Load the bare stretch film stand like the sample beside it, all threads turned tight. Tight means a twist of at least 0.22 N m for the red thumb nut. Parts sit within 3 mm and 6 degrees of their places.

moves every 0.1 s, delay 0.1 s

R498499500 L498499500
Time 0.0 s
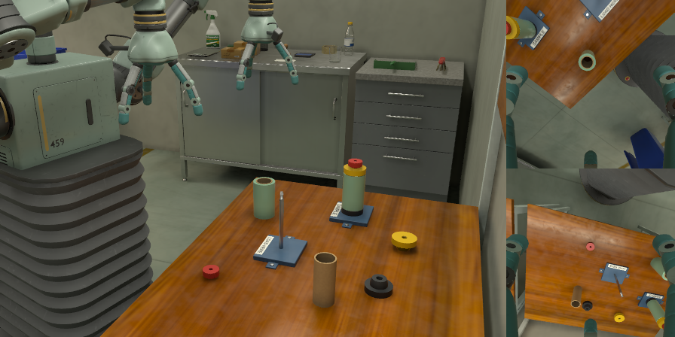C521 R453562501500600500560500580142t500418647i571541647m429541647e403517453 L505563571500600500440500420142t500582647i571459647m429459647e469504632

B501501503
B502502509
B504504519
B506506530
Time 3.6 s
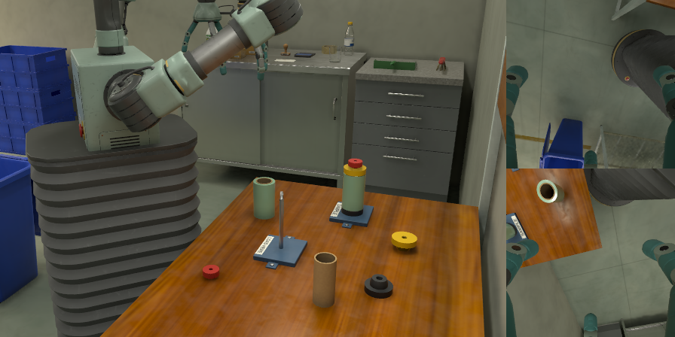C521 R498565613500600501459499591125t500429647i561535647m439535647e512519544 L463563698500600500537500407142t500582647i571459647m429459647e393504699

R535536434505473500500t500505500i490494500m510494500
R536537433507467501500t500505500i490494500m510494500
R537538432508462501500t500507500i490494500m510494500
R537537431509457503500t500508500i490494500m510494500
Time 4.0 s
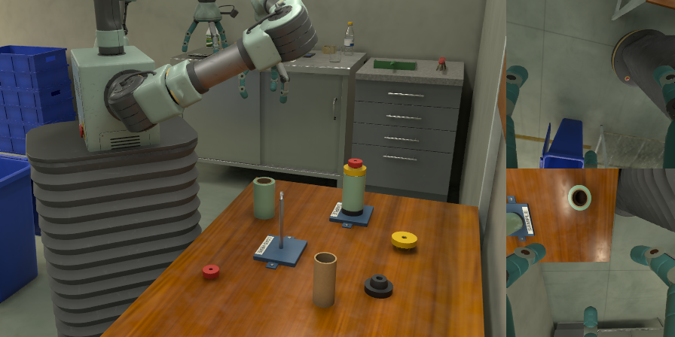C521 R511578591498600508432493573099t500438647i548528647m452528647e518529520 L464563698500600500537500407142t500582647i571459647m429459647e393504699

R537537431509453504500t500508500i490494500m510494500
R536536434509451505500t500508500i496498500m504498500
R535535438508450506500t500509500i496498500m504498500
R534533441507449507500t500509500
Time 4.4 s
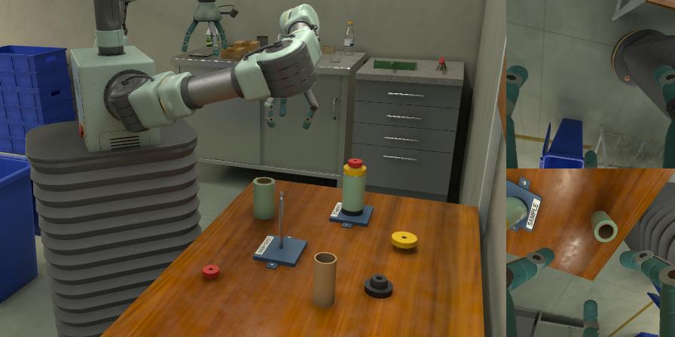C521 R521588572489598514408485537079t500447647i539522647m461522647e515542496 L464563698500600500537500407142t500582647i571459647m429459647e393504699

R533532443506449508500t500501500i496498500m504498500
R532531445505449509500t500509499i486492497m514492497 L499499500
R532531445504450509500t500501500i499499500m501499500
R532531446502449509500t500510499i492496498m508495498
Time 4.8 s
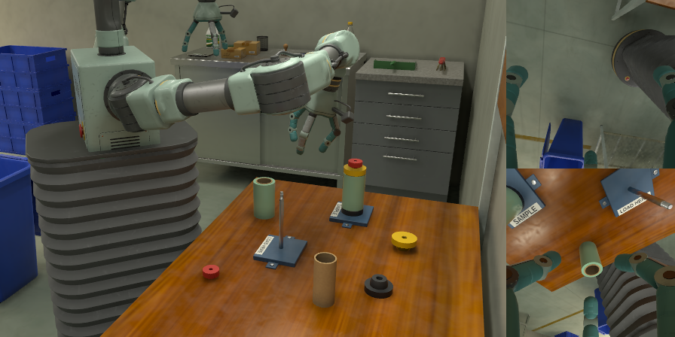C521 R533600551471595509406474476060t500457646i530518646m470518646e512549486 L464563698500600500537500407142t500582647i571459647m429459647e393504699

R532532445501449509500t500501500i506504501m494504501
R533532444500448510500
R534533441498449510500t500497500
R535534438497449509500i503501500
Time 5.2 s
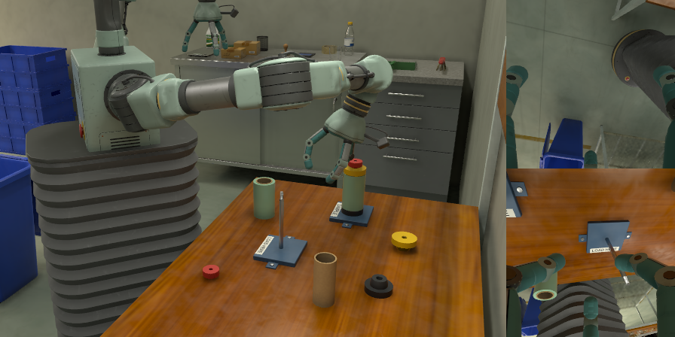C521 R543611533460591491436466431064t500459646i534520647m466520647e514548490 L464563697500600500537500407142t500582647i571459647m429459647e393504699

R536536436496452508500e513513521
R536537435496455507500m499500500e511522514
R535537436496461506500e509529508
R533535438496467504500e507530504
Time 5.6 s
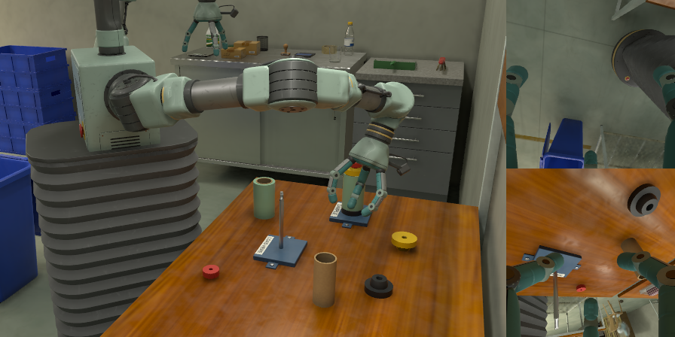C521 R555622513463587468481459411068t500458646i536521646m464521647e518551496 L464563698500600500537500407142t500582647i571459647m429459647e393504699

R529530447496475503500
R522523458497482502500
R514514473498489501500
R507507486
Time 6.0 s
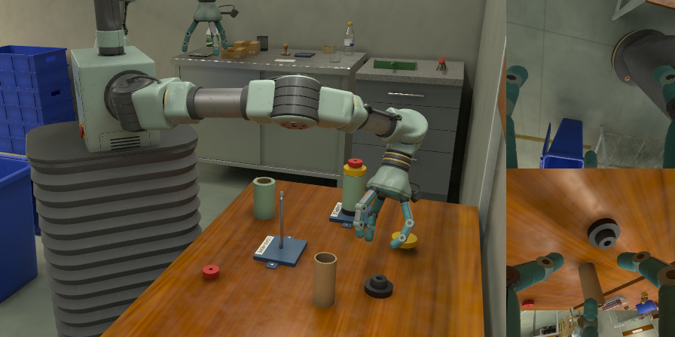C521 R565632496470584455508455411068t500458646i536521646m464521647e520559497 L464562697500600500537500407142t500582647i571459647m429459647e393504699

hold
hold
hold
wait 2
R498498500
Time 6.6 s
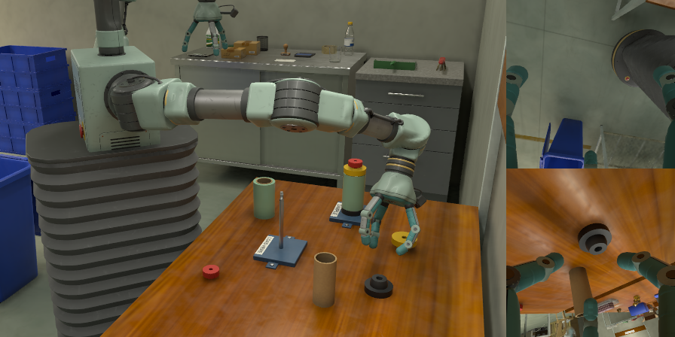C521 R566634493471584454510455411068t500458646i536521646m464521647e520561498 L464562697500600500537500407142t500582647i571459647m429459647e393504699

R497497500
hold
hold
hold
R494500492
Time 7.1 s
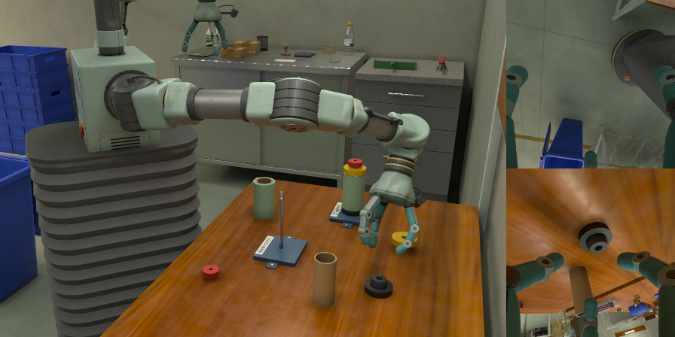C521 R566633493471584454510455411068t500458646i536521646m464521647e520560497 L464562697500600500537500407142t500582647i571459647m429459647e393504699

R489503484
R484512475
R482522472
R485530477
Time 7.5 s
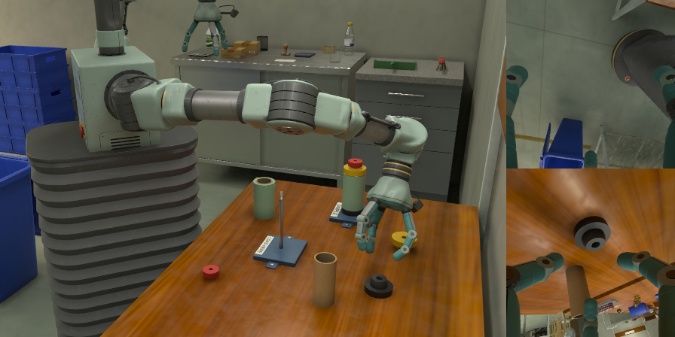C521 R563634490471584454510455411068t500458646i536521646m464521647e518560493 L464563698500600500537500407142t500582647i571459647m429459647e393504699

R491534486
R495529494
R498521498
R498511500500499499500
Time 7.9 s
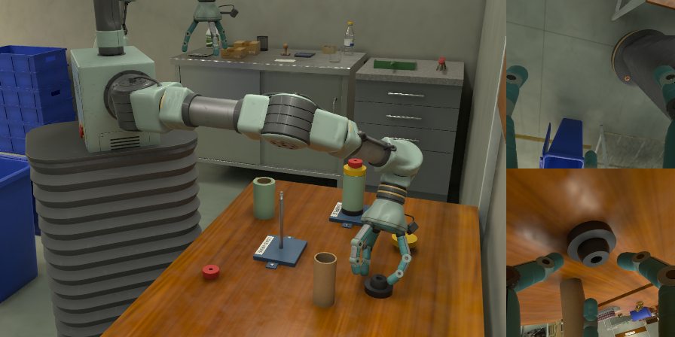C521 R560645484471584454510455411068t500458646i536521646m464521647e516566489 L464562697500600500537500407142t500582647i571459647m429459647e393504699

R499505500t500504500i497498500m504498500
Rt500511500i490494500m510494500
R498500500t500511500i490494500m510494500
Rt500502500i496498499m504498499
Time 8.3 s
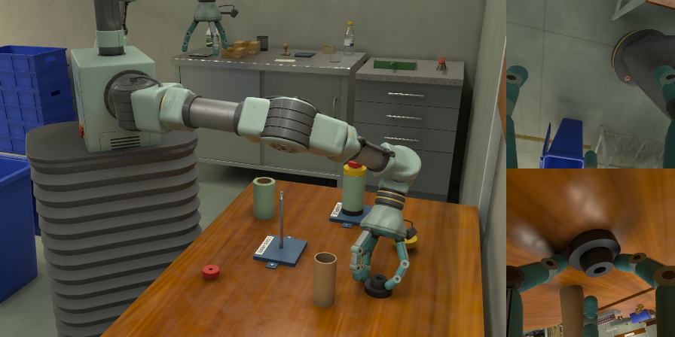C521 R560648483472584454511455411055t500465646i531518647m470518647e516568489 L464562697500600500537500407142t500582647i571459647m429459647e393504699

Rt500504499i493495498m506497498
R499499500t500508497i489492495m509494496
Rt500510497i488491496m510494496
R499499500t500512497i488489496m509495497
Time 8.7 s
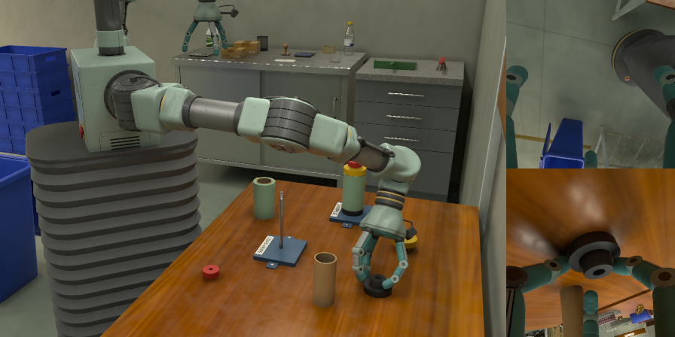C521 R560648484472584454511455411044t500467646i527518646m479512644e516568489 L464563697500600500537500407142t500582647i571459647m429459647e393504699

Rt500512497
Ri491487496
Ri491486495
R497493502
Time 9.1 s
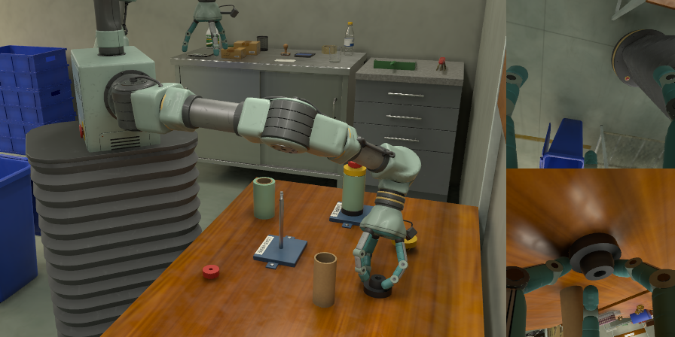C521 R560648484472584454511455411038t500468646i526519646m485509642e516568489 L464562697500600500537500407142t500582647i571459647m429459647e393504699

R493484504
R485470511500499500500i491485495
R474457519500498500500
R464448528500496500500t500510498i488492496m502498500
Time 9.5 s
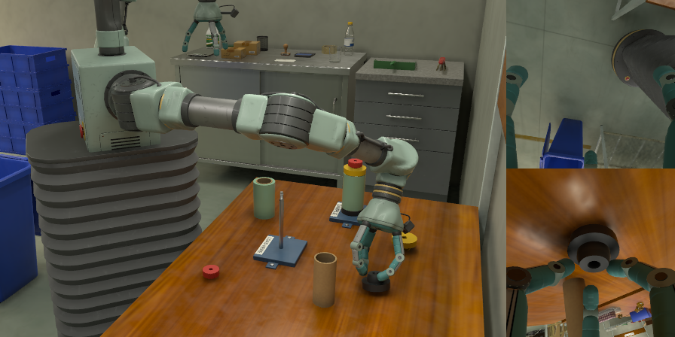C521 R558643485472584454511455411027t500475644i521510643m485509642e515565487 L464563697500600500537500407142t500582647i571459647m429459647e393504699

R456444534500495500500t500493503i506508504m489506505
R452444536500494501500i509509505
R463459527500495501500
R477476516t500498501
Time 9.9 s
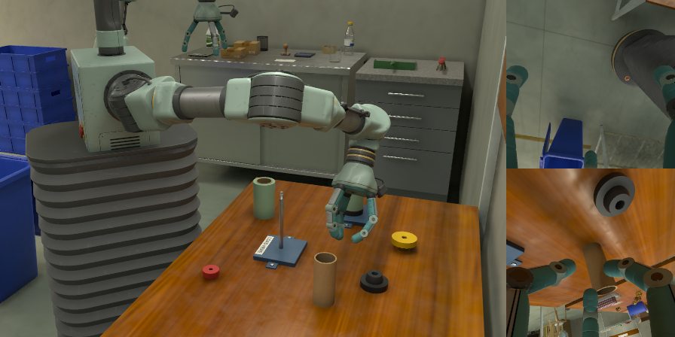C521 R545627496476584452516455412039t500471646i523513646m477513646e510554481 L464562697500600500537500407142t500582647i571459647m429459647e393504699

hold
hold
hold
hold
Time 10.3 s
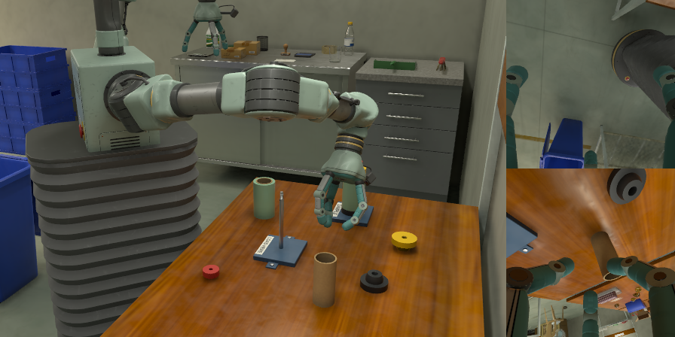C521 R541623498476584452518455413042t500471647i525515646m475514647e508550480 L464563697500600500537500407142t500582647i571459647m429459647e393504699

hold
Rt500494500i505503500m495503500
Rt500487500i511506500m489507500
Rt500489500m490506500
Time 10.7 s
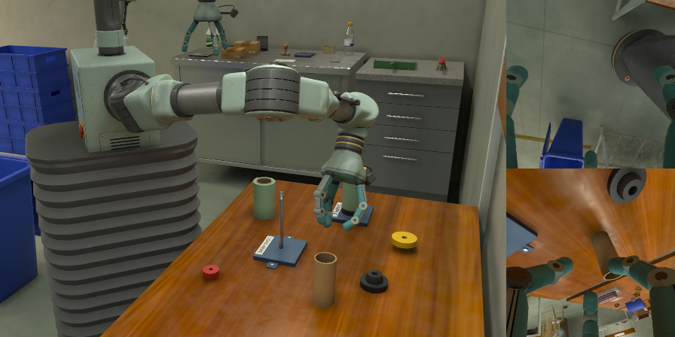C521 R541623498476584452518455413049t500467647i528516646m472516647e508550480 L464562697500600500537500407142t500582647i571459647m429459647e393504699

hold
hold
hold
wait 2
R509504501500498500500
